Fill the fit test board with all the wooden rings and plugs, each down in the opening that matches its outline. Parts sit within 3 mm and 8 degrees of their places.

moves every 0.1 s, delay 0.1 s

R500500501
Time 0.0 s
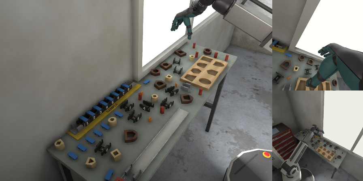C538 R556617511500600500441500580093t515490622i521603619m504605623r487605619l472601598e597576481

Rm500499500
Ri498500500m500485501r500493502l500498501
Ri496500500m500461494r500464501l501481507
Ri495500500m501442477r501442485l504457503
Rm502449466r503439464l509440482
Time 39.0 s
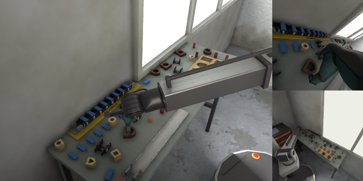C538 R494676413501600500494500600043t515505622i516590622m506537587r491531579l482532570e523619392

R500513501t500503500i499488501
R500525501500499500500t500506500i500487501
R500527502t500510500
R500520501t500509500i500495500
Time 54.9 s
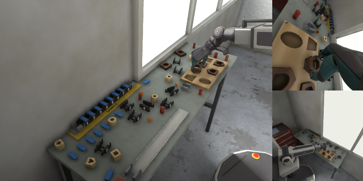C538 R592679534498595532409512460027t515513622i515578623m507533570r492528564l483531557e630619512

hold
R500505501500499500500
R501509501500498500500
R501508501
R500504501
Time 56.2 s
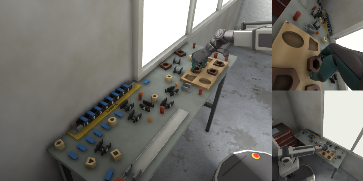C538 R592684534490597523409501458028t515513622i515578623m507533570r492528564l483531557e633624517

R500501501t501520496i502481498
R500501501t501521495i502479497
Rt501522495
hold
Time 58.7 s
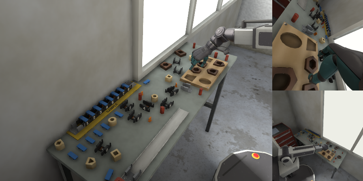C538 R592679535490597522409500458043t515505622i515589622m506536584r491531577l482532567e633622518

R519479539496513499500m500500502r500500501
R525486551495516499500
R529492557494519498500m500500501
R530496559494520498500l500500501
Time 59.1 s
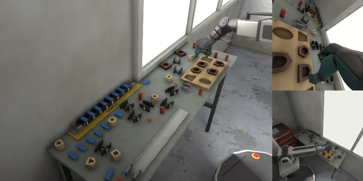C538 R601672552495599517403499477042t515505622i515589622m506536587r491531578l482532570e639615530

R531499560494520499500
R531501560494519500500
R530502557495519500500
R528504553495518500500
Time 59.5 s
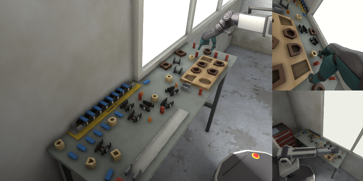C538 R614671577500600507400499506042t515505622i515589622m506536587r491531579l482532570e649614550

R524505546496515500500
R519506538497512500500
R514508529498510500500
R510510520498507500500
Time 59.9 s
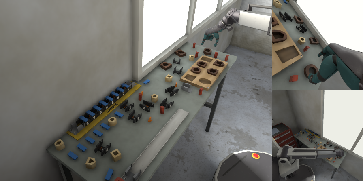C538 R624673595500600501404500527042t515505622i515589622m506536587r491531579l482532570e657616566

R506509512499504500500
R503505505
hold
hold
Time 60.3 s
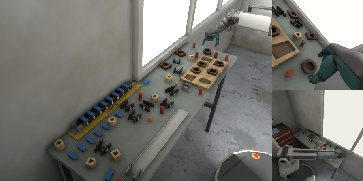C538 R626676599500600499405500532042t515505622i515589622m506536587r491531579l482532570e659619571

hold
R499513501t500502500i500497501
R499526501t500505500i500493501
R499528500500500501500t500508500i500490501
R500522500t500509499i500489500
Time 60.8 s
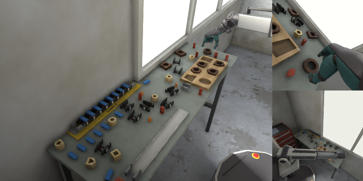C538 R626681599500600500405500532039t515507622i515586623m506536587r491531579l482532570e659624571

R500512500t500507500i500491500
Rt500501500i500503500
Rt500503499i500496500m500500498r500500498l501500499
Rt501511498i501486499m500498496r500499496l501499496
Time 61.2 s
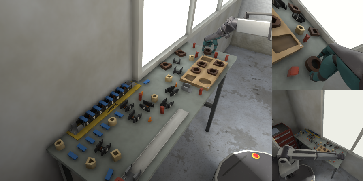C538 R626687599499600500405499532031t515512622i515580623m506536587r491531579l482532570e659629571

Rt501516497i502479498m500498496l502499496
Rt501517498m500498496r500499496l502499496
Rt501523495i502477496m500498496r500499496l501499496
Rm500498496r500499496l501499496
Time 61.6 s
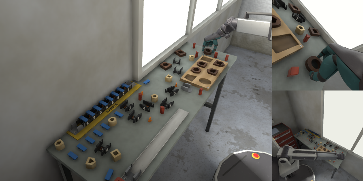C538 R626687599499600500405499532028t515513622i515578623m506534583r491530575l483531566e659629571

Ri502478497m500499496r500499496l501499496
Rm500499496r500499496l501500496
R500499501i503477497m500499496r500499496
R500492501i503476496m500499496r500499496l500500498
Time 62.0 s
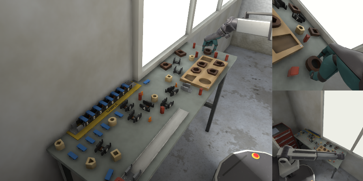C538 R626687599499600500405499532026t515514622i515579623m506533578r492529571l484530560e659629571

R500483499m500499496r500499496l500500498
R498476495500498500500
R496471489500496499500m500500497r500500497l500501499
R492469475500491498500
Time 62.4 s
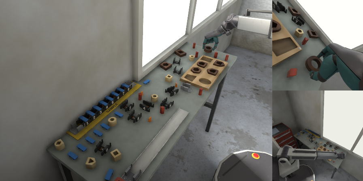C538 R626681598499600500405499531026t515514622i516578623m507531573r492528567l484530557e659624570

R488471460500486498500
R484480447500482498500t502522495m500501498r500501498
R481490440499479498500
R480496437499477497500
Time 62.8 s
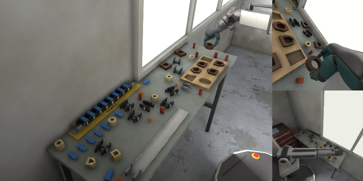C538 R621670583502600501401502513026t515514622i516578623m507532571r492528565l483531556e655613559

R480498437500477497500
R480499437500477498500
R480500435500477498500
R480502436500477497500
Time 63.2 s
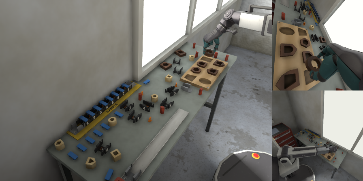C538 R613668556506600503402506479026t515514622i516578623m507532570r492529565l483531556e646610541

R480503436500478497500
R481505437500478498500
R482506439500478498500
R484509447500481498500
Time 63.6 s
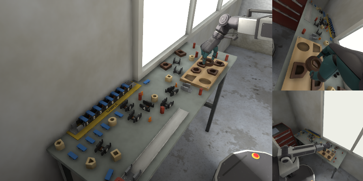C538 R605669529508599507414510450026t515514622i516578623m507532570r492529565l483531556e635610522

R486511457500485499500t501518496i501481496r500500498
R490515469500488500500t498489504i497515503m500504517r499503513l499501514
R493516479500492500500
R496511490500496500500i498523504
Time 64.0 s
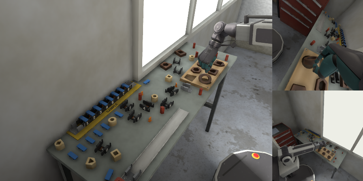C538 R600673510508599510429513431000t516535619i517553619m507533573r492529568l483531559e628613507

R501499504500501500500i496531506
R501497508i495536507l500501502
Ri495541503
Ri496540501
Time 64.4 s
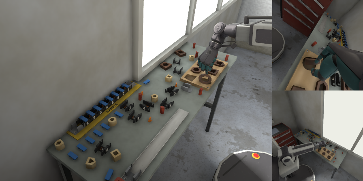C538 R600673509508599511430514430009t514521622i517555620m507536586r491532579l482532570e627612507

Ri496543499
Ri496545498
Ri496545497
Ri496544496
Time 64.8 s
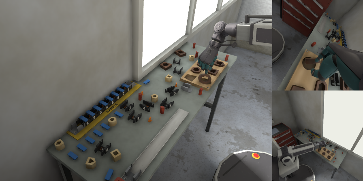C538 R600671509508599510430513430013t514521622i517561621m507536586r491532579l482532570e628611507

hold
Ri497541495
Ri497538494
hold
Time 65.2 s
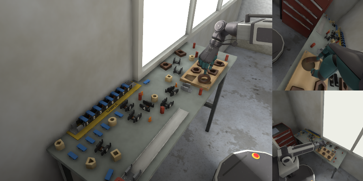C538 R600670509506599509430511430022t514521622i514580623m507536586r491532579l482532570e628610508

Ri501499501
Ri501484505
Ri502473506
Ri502474504
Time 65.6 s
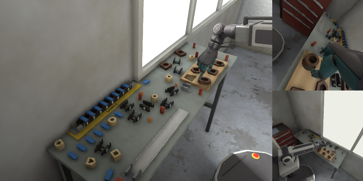C538 R600674509508599510430513430033t515521622i513602619m507536586r491532579l482532570e627613507

Ri501482502
Rt500499500
Rt500500499
hold
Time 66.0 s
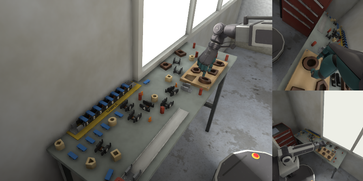C538 R600674509508599511430513430020t515521622i515575623m507536586r491532579l482532570e627613507

R501500502500501500500
R507498510499505500500
R515495520499510501500
R523492531499515501500
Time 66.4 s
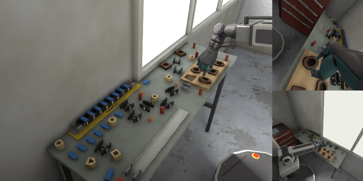C538 R601673511508599510428513432019t515521621i515574623m507536586r491532579l482532570e629612508

R530489539498519502500
R535488546498523502500
R540488552498526502500
R541489554499528502500
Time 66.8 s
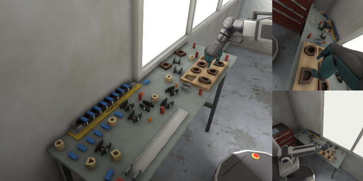C538 R613669526508600505412509454019t515521621i515574623m507536586r491532579l482532570e643610518

R542490555500528502500
R542492555500528502500
R541493555500528503500
R539495551500526502500
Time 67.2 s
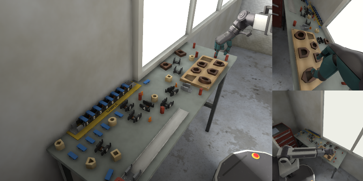C538 R630664549505600501400505493019t515521621i515574623m507536586r491532579l482532570e661607531

R536496546500524502500
R530497539501520502500
R523498532501516501500
R518499525501512500500
